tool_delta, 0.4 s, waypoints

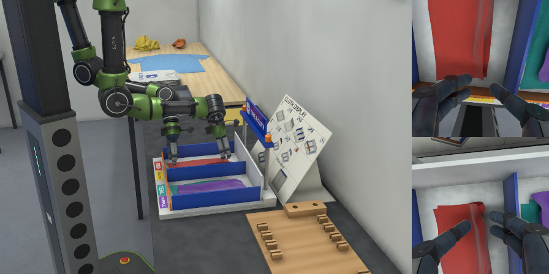R 58 706 1419, 23 97 2, 17 -2 -99, 25, tips 0 -21 145, 12 20 147, -12 21 146. L -137 705 1384, 0 100 1, 17 1 -98, 25, tips 0 21 145, 12 -20 147, -12 -21 147. Base. Camera 795, -1 41 91, 100 2 0

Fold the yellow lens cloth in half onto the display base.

R473471486500500499501t500500501i500500500m500500500 L482371427501499500501t500501500i500499500m500500499 B500500500
